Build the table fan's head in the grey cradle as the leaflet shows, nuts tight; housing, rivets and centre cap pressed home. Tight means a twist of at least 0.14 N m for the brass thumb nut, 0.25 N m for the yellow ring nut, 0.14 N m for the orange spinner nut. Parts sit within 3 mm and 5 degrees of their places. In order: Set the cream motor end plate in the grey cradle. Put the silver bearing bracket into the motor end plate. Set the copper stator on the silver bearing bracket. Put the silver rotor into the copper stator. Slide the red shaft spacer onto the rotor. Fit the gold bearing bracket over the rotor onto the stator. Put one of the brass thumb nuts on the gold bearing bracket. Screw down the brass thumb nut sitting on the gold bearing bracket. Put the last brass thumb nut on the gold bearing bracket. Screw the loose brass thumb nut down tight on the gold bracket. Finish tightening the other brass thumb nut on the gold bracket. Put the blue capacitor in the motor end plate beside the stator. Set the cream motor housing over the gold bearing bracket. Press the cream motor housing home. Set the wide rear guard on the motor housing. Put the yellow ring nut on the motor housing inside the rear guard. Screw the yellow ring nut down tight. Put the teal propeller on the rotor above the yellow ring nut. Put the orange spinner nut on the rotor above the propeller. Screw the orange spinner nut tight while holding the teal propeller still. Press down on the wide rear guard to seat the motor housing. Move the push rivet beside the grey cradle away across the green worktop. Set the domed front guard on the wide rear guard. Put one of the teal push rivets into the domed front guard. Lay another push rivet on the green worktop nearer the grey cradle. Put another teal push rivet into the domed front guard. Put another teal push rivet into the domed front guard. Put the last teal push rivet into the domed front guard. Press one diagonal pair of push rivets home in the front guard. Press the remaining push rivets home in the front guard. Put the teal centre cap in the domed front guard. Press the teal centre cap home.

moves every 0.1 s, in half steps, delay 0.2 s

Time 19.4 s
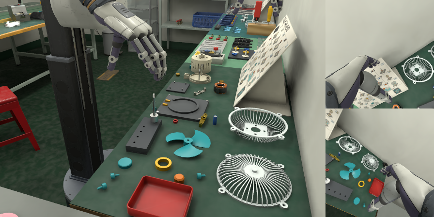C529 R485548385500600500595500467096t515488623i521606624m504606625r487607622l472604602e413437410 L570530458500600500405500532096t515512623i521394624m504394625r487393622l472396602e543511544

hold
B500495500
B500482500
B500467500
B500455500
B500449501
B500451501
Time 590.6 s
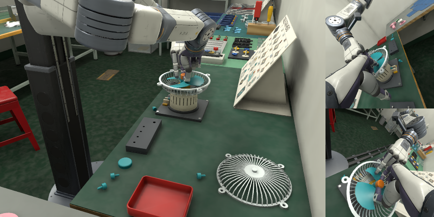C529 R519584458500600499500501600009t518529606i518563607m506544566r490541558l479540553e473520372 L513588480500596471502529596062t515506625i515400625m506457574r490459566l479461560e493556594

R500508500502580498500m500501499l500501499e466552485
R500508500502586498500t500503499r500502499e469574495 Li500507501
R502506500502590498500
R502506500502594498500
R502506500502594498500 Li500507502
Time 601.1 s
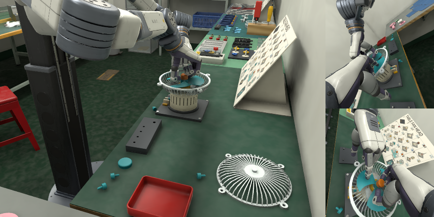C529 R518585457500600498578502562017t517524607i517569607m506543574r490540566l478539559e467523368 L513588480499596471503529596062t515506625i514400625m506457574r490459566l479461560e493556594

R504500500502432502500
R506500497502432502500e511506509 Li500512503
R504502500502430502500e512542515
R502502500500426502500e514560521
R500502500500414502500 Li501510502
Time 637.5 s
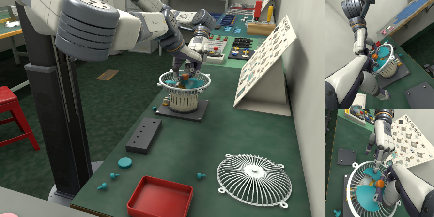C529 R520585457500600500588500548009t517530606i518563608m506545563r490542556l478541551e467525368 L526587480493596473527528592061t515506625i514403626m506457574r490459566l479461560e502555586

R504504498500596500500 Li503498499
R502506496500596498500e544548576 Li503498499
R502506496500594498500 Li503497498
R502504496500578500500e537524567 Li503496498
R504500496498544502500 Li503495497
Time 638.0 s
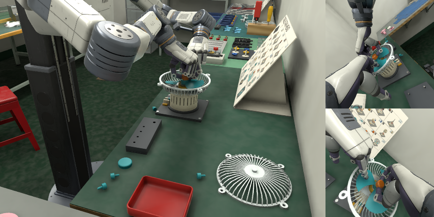C529 R519585457501600500595499468009t517530606i518562608m506545563r490542556l478542551e476539383 L526587480493596473527528592061t515506625i516403626m506457574r490459566l479461560e502555586

R504498496498516500500t501502499i501496499r500501500e517484512 Li503494497
Rt500500499i500499500r500500499 Li502494496
R504500498t500498500i500502500r500499500
Rt499496500i499504499r500499500 Li500498500
Rt500494500i499508499m500499502r500499502l500499501 L500510498i500499501
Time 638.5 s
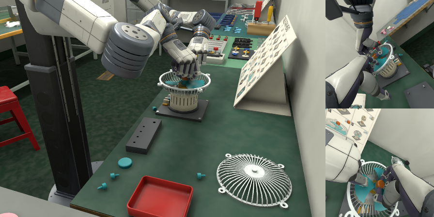C529 R519585456502600500577499437009t517529607i518562609m506545563r490542556l478542551e481540391 L526588481492596473528528592064t515506625i517397623m506457574r490459566l479461560e502556586

Rt500494500i499506500m500499506r500499506l500499503 L498510498i499501501
Rm500498507r500500505l501498504 L498510498i499506503
Rt501500500m500499507r500500503l500500504 L498512498i499509503
Rt501502500m500500505r500500502l500499502 Li500510504
Rm500501504r500500502l500500502 Li500511504
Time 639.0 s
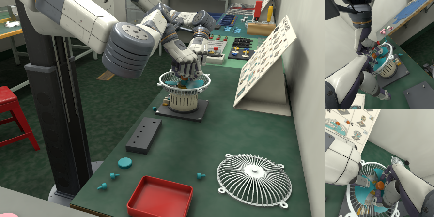C529 R519585456501600499577499436020t516522607i517570608m506543568r490540560l478540553e481540391 L526588480492596473528528592066t515506625i516392622m506457574r490459566l479461560e502556586

Li500512504
Rr500500502l501500502 Li500512503
Rr500500502 Li501512503
R502500498500496502500r500500502l500500502 Li501512502
R502500498500462502500r500500502l500500502
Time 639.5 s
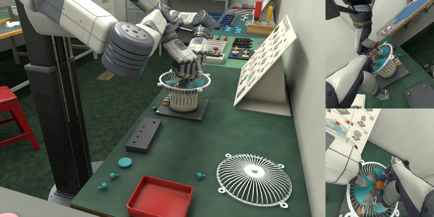C529 R519585456501600500577499437018t517524607i517570608m506544574r490541563l478540557e481540391 L526588480492596472528529592064t515506625i515397625m506457574r490459566l479461560e502556586

R504500498500424500500 Li501513502
R502500498498400500500e460444416 Li501514503
R500500498498396500500 Li501515503
R500500498500394500500 Li502515503
R500502498500394502500e453440434 Li502515503
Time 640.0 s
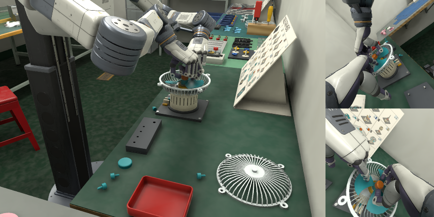C529 R519585456501600499597499475018t517524607i517570608m506544574r490541566l478540559e477534381 L526588480492596472528529591064t515506625i515397624m506457574r490459566l479461560e502556586

R502500498500396502500 L500514502i502516504
R502500500502398502500e487420471
R502500498502410500500t499500500e503416490 Li501517503
R506502495502426500500t499500500 Li501517503
R504502498502434500500
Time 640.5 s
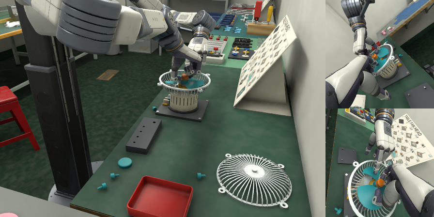C529 R519585457500600498579501562018t518524606i517570608m506544574r490541566l478540559e468518367 L526588480492596472528529592063t515506625i515399625m506457574r490459566l479461560e502556586

R506502497500436500500e515484513
R506502497500436500500e505532506 Li501517503
R502500500500434502500i500499499e498570504 L498514502
R498502500500428502500e508576517
R500502500498412502500 L500514502i501516502
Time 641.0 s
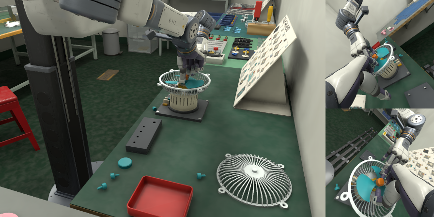C529 R520585456502600499529501596017t517524606i517570608m506544574r490541566l478540559e471509369 L526588480492596472528529591063t515506625i515400625m506457574r490459566l479461560e502556586

R502502500498400500500
R504500500500394500500i500498499
R502500504500410502500 Li502514502
R501500510500448502500i500497499e537498545 Li502513502
R499502512498482500500i500498500 L498514502
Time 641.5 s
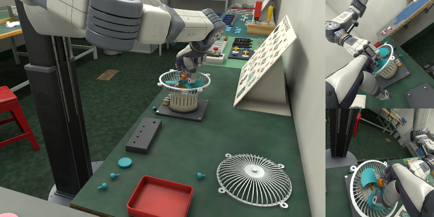C529 R519585456501600500454501589018t517524606i517571608m506544574r490541566l478540559e479522379 L526587480492596472528529592061t515506625i514403626m506457574r490459566l479461560e502556586

R501502506i500500501 Li502512502
hold
R502500500 L498514502i502511502
Rt501505500i501495500
Li502510502
Ri501495500
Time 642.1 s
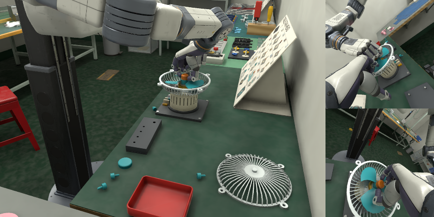C529 R519585458501600500435501576017t517524606i517569608m506544574r490541566l478540559e484522385 L526587480492596472528529592061t515506625i515403626m506457574r490459566l479461560e502556586

Rt500499500i500495500 Li502509502
Ri500499499
Rt500501499i500497498m500500498r500500499l501500499
Rt500505498i501496497m500500497r500500497l501500497 Li503508502
Rm500500497
R502502500t500505498i501494498m500500497r500500497 Li502508501
R502504500m500500497r500500497l501500498
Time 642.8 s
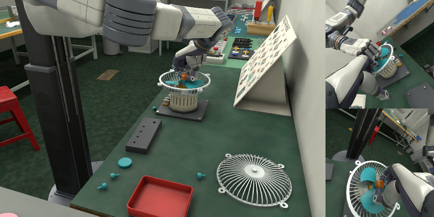C529 R519585458501600499435501576011t517528606i518563607m506544572r490541565l479540558e484522385 L526588480492596472528529592061t515506625i515402626m506457574r490459566l479461560e502556586

R502506500500508500500m500500497l501501498 Li502507501
R502506500500528500500m500500497r500500497l500500498 Li502507501
R502506500502546500500t500503499m500500497r500500497l500500498
R502506498502556500500
R502506500502558500500m500500497r500501497l500501498e470492463 Li501507502
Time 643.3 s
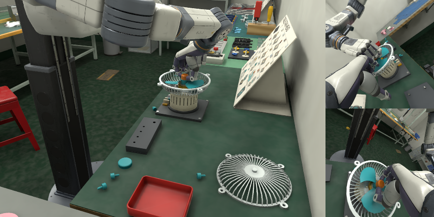C529 R519585458501600499441501581009t518529606i518563607m506544568r490540561l479540555e482522383 L526588480492596472528529592062t515506625i516402626m506457574r490459566l479461560e502556586

R502506500500556500500
R504504500500556500500 Li501506502
R504504500502558500500m500501498r500501499l500501499
R502506500502558500500
R504506498502556500500 Li501505501
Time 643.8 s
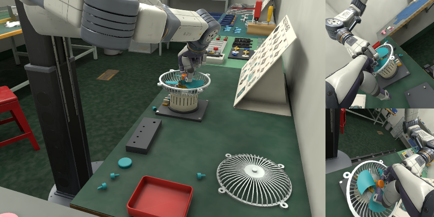C529 R520585458501600499485501599009t518529606i518563607m506544564r490541557l478541552e475520374 L526588480492596472528529592062t515506625i515402626m506457574r490459566l479461560e502556586

R504506498500556500500r499501499e486474483
R504506498500558500500
R504506498500558500500
R504506498500558500500 L498512498
R504506498500558500500 Li503505501
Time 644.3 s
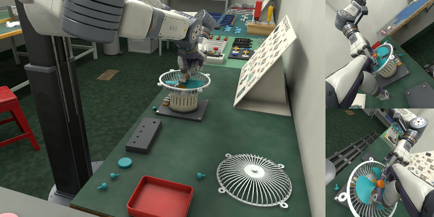C529 R520585457501600500534500594010t518529606i518563608m506545562r490542556l478542551e470515368 L526588480492596472528529592062t515506625i514401626m506457574r490459566l479461560e502556586

R504506498502558500500
R504506498502558500500 Li503504501
R504506498500558500500 L498514498
R504506498500558500500
R504504498502558498500
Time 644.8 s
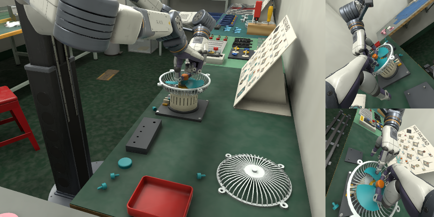C529 R520585457501600500575500566010t518529606i518563608m506545562r490542556l478542551e467520367 L526588480492596472528529592062t515506625i515401625m506457574r490459566l479461560e502556586

R504504498502558498500e514532523
R504504498500556500500
R504504498500558500500
R504504498500558500500 Li501504501
R504504498500558500500
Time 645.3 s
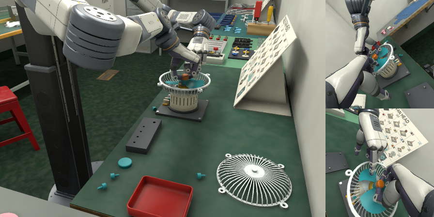C529 R519585457501600500597499523010t518529606i518563608m506545562r490542556l478542551e469529371 L526588480492596472528529592062t515506625i515401625m506457574r490459566l479461560e502556586

R504504498500558500500
R504506496500558500500e527528546
R504504496500556500500
R504504496500556500500
R502504498500558500500e523528552
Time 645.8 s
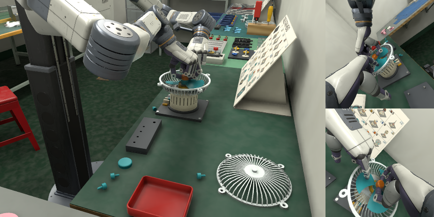C529 R519585457501600500597499474010t517529607i518563608m506545562r490542556l478542551e475537381 L526588480492596472528529592062t515506625i515401625m506457574r490459566l479461560e502556586

R502504498498550500500e526510544
R504500498498530500500e522492524
Rt500502499i501496499 Li502505502
R504500496t500501500i500499500 L498514498i502506502
R504500496t500498500i500502500
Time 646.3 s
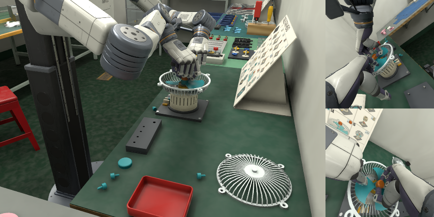C529 R519585457501600500578499438010t517529607i518563608m506545562r490542556l478542551e481541391 L526588480492596472528529592063t515506625i515400625m506457574r490459566l479461560e502556586

Rt500496500i499504500
Rt499494501i499505499
hold
Rt500498499 Li501506501
Rt500500499i500501500m500500501r500500501l500500501
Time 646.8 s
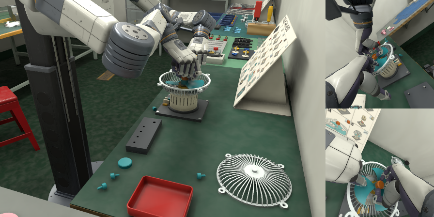C529 R519585456501600499577499437016t517525607i517567608m506545562r490542556l478542551e481540392 L526588480492596472528529592062t515506625i516400626m506457574r490459566l479461560e502556586

Rt500501498i500501500m500499505r500500503l501498503
Rm500499506r500499503l500499503
Rt500501500m500500506
Rm500500504r500500502l500500502 Li500506501
Rm500500503r500500502
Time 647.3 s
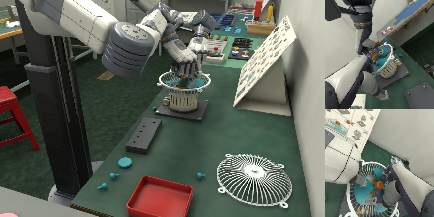C529 R519585456501600499577499437018t517523606i517569607m506544567r490542559l478540554e481540391 L526588480492596472528529592062t515506625i516401625m506457574r490459566l479461560e502556586

R502500498500498500500
R502500498500466500500r500500502l501500501e491476469
R502502498500426500500l501500501 Li500505501
R500502498500402502500m500500501r500500502l500500502e462444417 L498512498
R500500498500396502500
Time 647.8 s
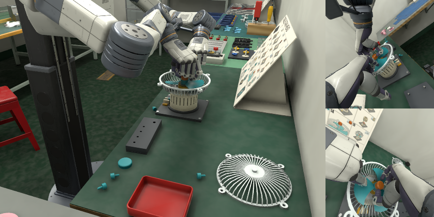C529 R519585456501600499582499443018t517524607i517569607m506544571r490542561l478540556e481539389 L526588480492596472528529592062t515506625i515401625m506457574r490459566l479461560e502556586

R500500498500394500500m500500502r500500502e448442423
R502500498500396500500m500500502l501500501 Li501506502
R504498500500428500500
R506498501502466500500m500500501r500499501
Rl500499501
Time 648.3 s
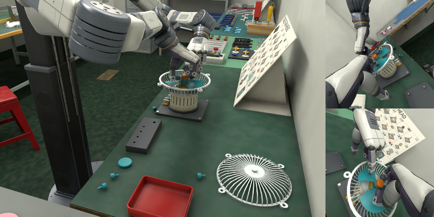C529 R519585456500600499596500528018t517524607i517569607m506544573r490542564l478540558e470525371 L526588480492596472528529592062t515506625i515401625m506457574r490459566l479461560e502556586

R504502500r500499501
Rr500499501 L498514498
Li501505501
hold
hold
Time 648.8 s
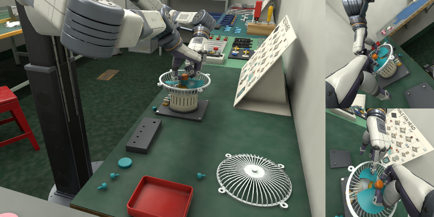C529 R520585457501600500591499542018t517524607i517569607m506544574r490540565l478539559e469522369 L526588480492596472528529592062t515506625i515401626m506457574r490459566l479461560e502556586

L500512498
L498510498
L498508498
L498504498
L500502500
L500498500
L500494500
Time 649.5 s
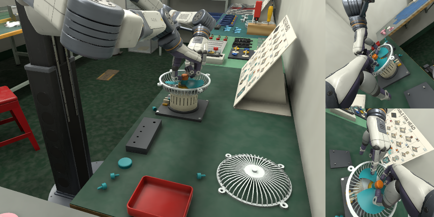C529 R520585457501600500591499542018t517524607i517569607m506544574r490540566l478539559e469522369 L526587480492596473528528592062t515506625i515402626m506457574r490459566l479461560e502556586

L498490498i501503500
L496492496i501500500
L491494491i500496499
L488500485i499495499
L486502483
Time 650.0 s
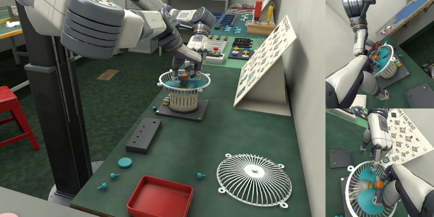C529 R520585457501600500591499542018t517524607i517569607m506544574r490540566l478539559e469522369 L526586480493596475528526592060t515506625i516406626m506457574r490459566l479461560e503555586

L489504487502500502500
L493502493
L498502496
hold
hold
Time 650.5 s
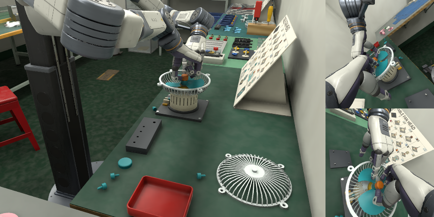C529 R520585457501600500591499542018t517524607i517569607m506544574r490540566l478539559e469522369 L523586477492597476528526592062t515506625i515401625m506457574r490459566l479461560e504556584

hold
L500498498500504498500
L500496498500510498500
L498496496500512498500i500499500
L500498496500510500500
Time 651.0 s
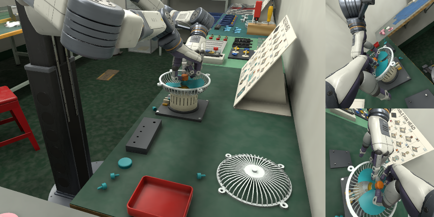C529 R520585457501600500591499542018t517524607i517569607m506544574r490540566l478539559e469522369 L523586477492597475529526592062t515506625i515401625m506457574r490459566l479461560e504556583

L500504498500506500500
L500510500i500501500
L498512502
L500500500
hold
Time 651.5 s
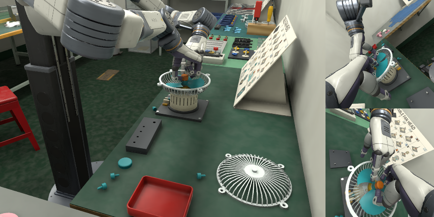C529 R520585457501600500591499542018t517524607i517569607m506544574r490540566l478539559e469522369 L523586476491597476536526590063t515506625i515400625m506457574r490459566l479461560e505557581

hold
Li500502501
hold
hold
hold
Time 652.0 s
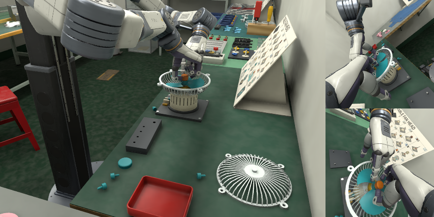C529 R520585457501600500591499542018t517524607i517569607m506544574r490540566l478539559e469522369 L523586476491597476535526590062t515506625i515400625m506457574r490459566l479461560e505557581

hold
L500506500
L500512502
L500516502i500501500
L500520500
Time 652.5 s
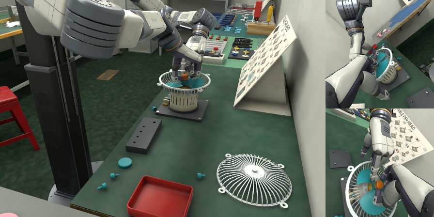C529 R520585457501600500591499542018t517524607i517569607m506544574r490540566l478539559e469522369 L523586476491596475535526590062t515506625i515400626m506457574r490459566l479461560e505557581

L500524500i500505501
L502526498
L502528498i499510502
L502528498i499512503
L502530498i499514504
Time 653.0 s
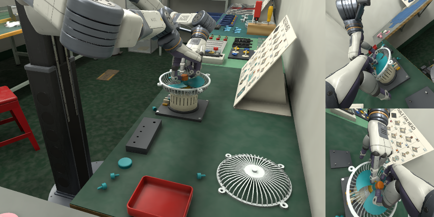C529 R520585457501600500591499542018t517524607i517569607m506544574r490540566l478539559e469522369 L522588476490596473536529589066t515506625i516393623m506457574r490459566l479461560e504558582

L504532498i499517504
L504532496i499519505
L502532496i499522505
Li499524505
L504532496i499526505
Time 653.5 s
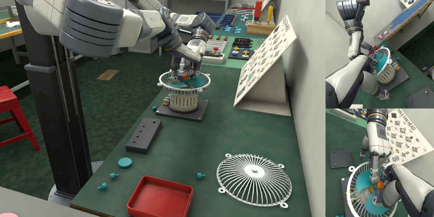C529 R520585457501600499591499542018t517524607i517569607m506544574r490540566l478539559e469522369 L522589476489595470536532588067t515506625i516391622m506457574r490459566l479461560e503558582

Li499527505
Li499528505
Li499530505
R506502495500490500500 L504534498i500531505
R504502496500466502500 L504536498i500532505
R504504496500454502500 L504538498i500533505
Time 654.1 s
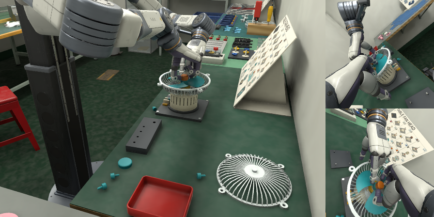C529 R520585457501600499591499542018t517524607i517569607m506544574r490540566l478539559e469522369 L522588476489594469536533587066t515506625i515393623m506457574r490459566l479461560e503559582

R504504498502468502500 Li500535504
Li500535504
R504504498 Li501536504
L506540499i501537503
Li501538503
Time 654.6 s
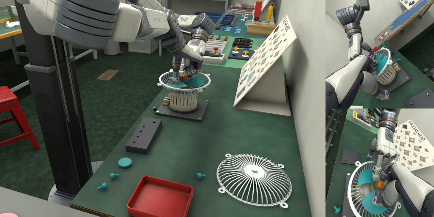C529 R519585457500600500578500562018t517524607i517569607m506544574r490540566l478539559e468518367 L522588476489594468536534587065t515506625i515395624m506457574r490459566l479461560e503559582

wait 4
R510504495
hold
hold
hold
Rt501505499i501495500
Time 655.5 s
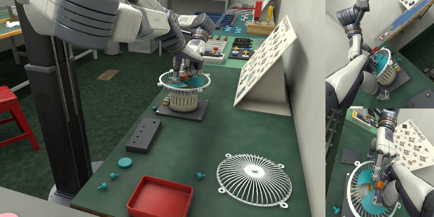C529 R519585457500600500578500562018t517524607i517569607m506544574r490540566l478539559e468518367 L522588476489594468536534587064t515506625i515396624m506457574r490459566l479461560e502559582

R506504497500500502500
Rt501505500
Rt500498500i500495500
R506504497500508500500i500495500
R504504498500516500500
R504504498500520502500t500503499i500497499
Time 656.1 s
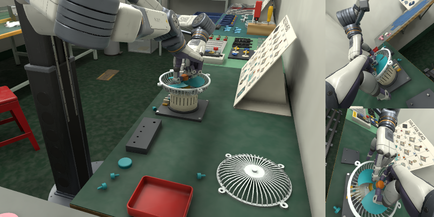C529 R519585457500600500579500562012t517526607i518563608m506544574r490540566l478539559e468518367 L522588476489594468536534587064t515506625i515396624m506457574r490459566l479461560e502559582

R504504498500520502500t501511496i502491495m500500498r500501498l501500498
R504504498500518500500t502518493i503485491m500500497r500500497
R504504498500518500500t502519491i504483489m500500497l501501497e505508506
R506504497500520500500t503519491i504482488m500500497r500500497
R506504499500520500500t502517492i503483489m500500497r500500497l501501498
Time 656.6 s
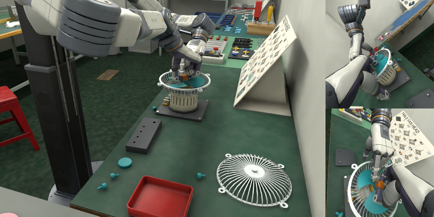C529 R519585457500600500588500548010t517528606i518561608m506544572r490540564l479539557e468522368 L522588476489594468536534587064t515506625i515396624m506457574r490459566l479461560e503559582

R506504499502520500500t502518490i504481487m500500497l500500498
R506504499502520500500m500500497r500500497l500500498 Li501537502
R506504499500520502500t503518490m500500497l500500498
R506504499500520502500m500500497r500501497l500501498 Li501537502
R506504497500520500500
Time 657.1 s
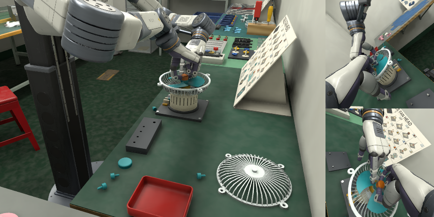C529 R519585457500600500595500531008t515530607i520562608m506544567r490540560l479540554e469525370 L522588476489594468536534587064t515506625i515397625m506457574r490459566l479461560e503559582

R506504497500520500500m500501497r500501498l500501498
R508504497500520500500e513502513
R508504497500520502500e514504515
R508504497500518502500t504518490r500501499e509510513 L506542501
R506504497500518500500e509510513
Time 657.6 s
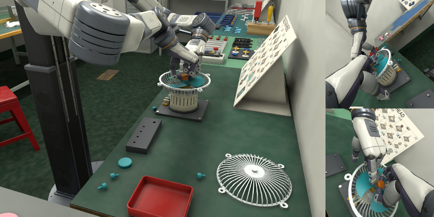C529 R519585457500600500599500514009t516530607i519562608m507545563r490541557l478541551e472527373 L522588476489594468536534587063t515506625i515398625m506457574r490459566l479461560e503559582

R506504497500520500500 L506542501
R506504497500520500500
R508504499500520502500
R508504497500520502500
R506504497500520500500
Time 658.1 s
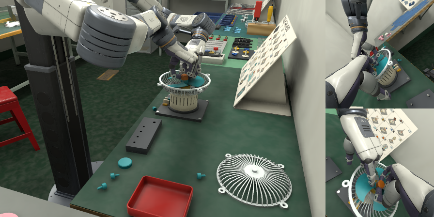C529 R519585457500600500600500497009t516530607i519562608m507545563r490542556l478541551e474529376 L522588476489594468536534587063t515506625i515398625m506457574r490459566l479461560e503559582

R506504497500520500500
R506504497500520500500
R508504497500518502500
hold
R506504497500504500500
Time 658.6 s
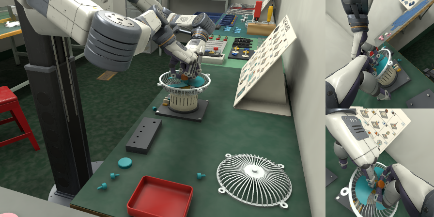C529 R519585457500600500598500480009t516530607i519562608m507545563r490542556l478541551e476532380 L522588476489594468536534587063t515506625i515398625m506457574r490459566l479461560e503559582

R506504497t505518489i503481487r499501499
hold
R508504497500500502500t504514492i502484490l500501499
Rt502511493i502487492
R506504499t502512493i502486492
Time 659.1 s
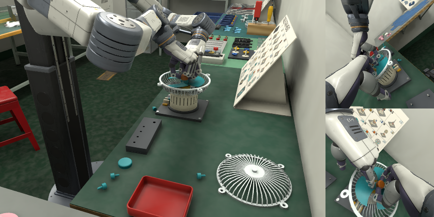C529 R519585457500600500597500477009t518529607i518562608m507545563r490543556l478541551e477533381 L522588476489594468536534587063t515506625i515398625m506457574r490459566l479461560e503559582

Rt503513493i500484490
Rt501507497i502492496
Rt499500500i503499500
Rt499498500i504502500
Rt499495500i502504500
